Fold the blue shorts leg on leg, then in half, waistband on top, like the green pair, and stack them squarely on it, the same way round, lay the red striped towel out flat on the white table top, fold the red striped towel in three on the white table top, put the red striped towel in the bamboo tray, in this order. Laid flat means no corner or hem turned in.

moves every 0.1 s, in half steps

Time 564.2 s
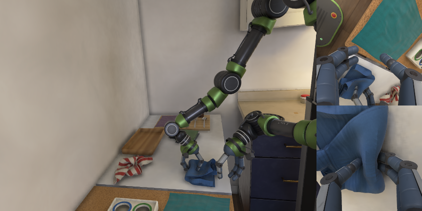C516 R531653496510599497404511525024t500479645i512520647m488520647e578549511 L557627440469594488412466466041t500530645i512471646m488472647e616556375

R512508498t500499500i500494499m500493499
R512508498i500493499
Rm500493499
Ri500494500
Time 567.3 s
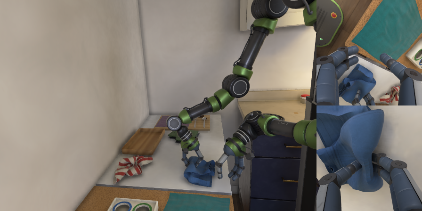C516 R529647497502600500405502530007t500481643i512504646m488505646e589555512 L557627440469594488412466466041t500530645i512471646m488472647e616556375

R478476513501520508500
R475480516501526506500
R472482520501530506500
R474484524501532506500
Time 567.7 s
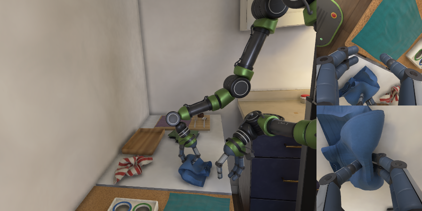C516 R525644499498600500409498542007t500481643i512504646m488505646e590556514 L557627440469594488412466466041t500530645i512471646m488472647e616556375

R475486526501534506500
R477486529501534506500
R479488529501534506500
R479490529501534506500
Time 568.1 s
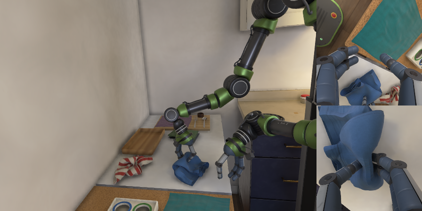C516 R521642503495600502418495557007t500481643i512504646m488505646e591556516 L557627440469594488412466466041t500530645i512471646m488472647e616556375

R481492529501536506500
R483494530499536504500
R485494532500536502500
R485494532500536502500
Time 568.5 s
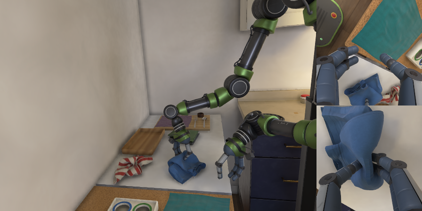C516 R518641508494600503430494571006t500481643i512504646m488505646e591556518 L557627440469594488412466466041t500530645i512471646m488472647e616556375

R486494534500536502500
R488496535500536500500
R490496537500536500500
R492496537500534500500
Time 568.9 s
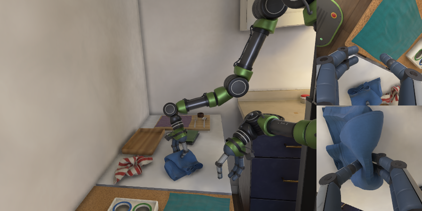C516 R516640513494600504445493583006t500481643i512504646m488505646e592556520 L557627440469594488412466466041t500530645i512471646m488472647e616556375

R492496539500534502500
R494496539500536502500
R495496542500536500500
R497496544500536500500
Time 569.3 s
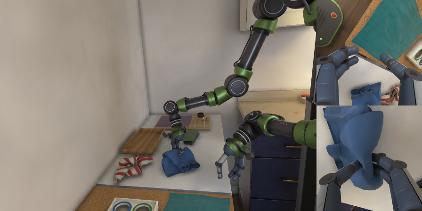C516 R515640518494600505459493591006t500481643i512504646m488504646e593557522 L557627440469594488412466466041t500530645i512471646m488472647e616556375

R497496546500536500500
R497496546500536500500
R496496548498536500500
R496496550498534500500
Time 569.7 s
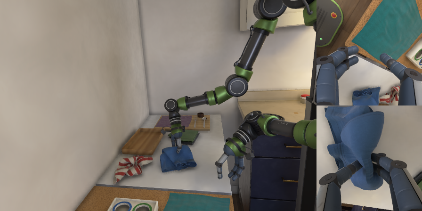C516 R514639526496600506480494598006t500481643i512504646m488504646e593557524 L557627440469594488412466466041t500530645i512471646m488472647e616556375

R495496554498534500500
R497496558498536500500
R498496562498536500500
R502496565498536500500
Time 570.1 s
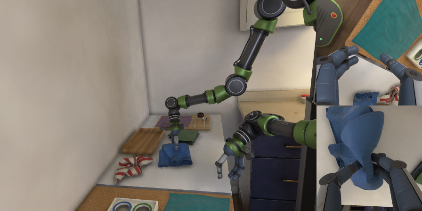C516 R513639535497600505498495600006t500481643i512504646m488504646e594557527 L557627440469594488412466466041t500530645i512471646m488472647e616556375

R503496567498536500500
R505496568498536498500
R509496570498534498500
R511494571498532500500
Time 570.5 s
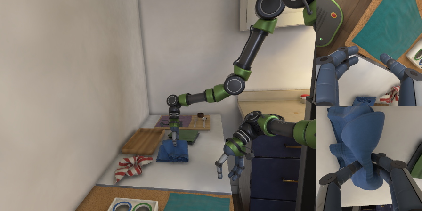C516 R513639545499600504517496598006t500481643i512504646m488504646e594556531 L557627440469594488412466466041t500530645i512471646m488472647e616556375

R513494569498528500500
R515492569498524500500
R516492565498520500500
R518492564498518500500
